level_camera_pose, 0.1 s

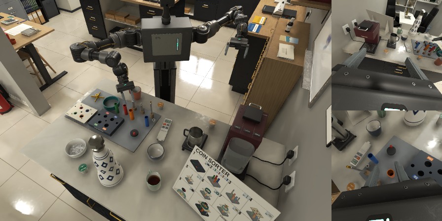R -232 911 901, 26 71 -66, -93 0 -37, 43. L 455 728 1152, -34 37 -87, -92 8 40, 110. Base. Camera 1090, 0 74 67, 100 0 0
R442728475526571434407500463043 L614682538466537413408508540110 B500500500

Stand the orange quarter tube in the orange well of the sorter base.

R442734475526571434407500464043
